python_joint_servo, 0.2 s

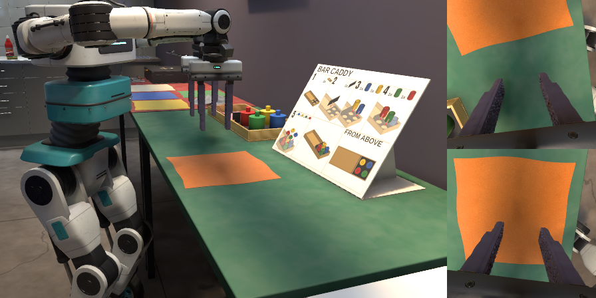R joints 97 32 -92 88 -84 92 -61, 508 -154 123, 0 0 -100, -89 -45 0, 55. L joints 94 16 -87 96 95 -94 18, 419 15 121, -1 0 -100, -89 -45 1, 55. Torso joints 362. Base. Camera 793 -1124 361, -25 92 -29, 96 26 1
right.servo_j([1.697, 0.564, -1.610, 1.534, -1.471, 1.602, -1.070])
right.gripper.move(0.055)
left.servo_j([1.637, 0.276, -1.514, 1.677, 1.654, -1.642, 0.308])
left.gripper.move(0.055)
torso.move(0.362)
base.move(0.000, 0.000, 0.000)

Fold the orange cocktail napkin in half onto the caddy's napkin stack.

right.servo_j([1.665, 0.566, -1.622, 1.439, -1.497, 1.580, -1.221])
left.servo_j([1.610, 0.189, -1.534, 1.565, 1.617, -1.615, 0.331])
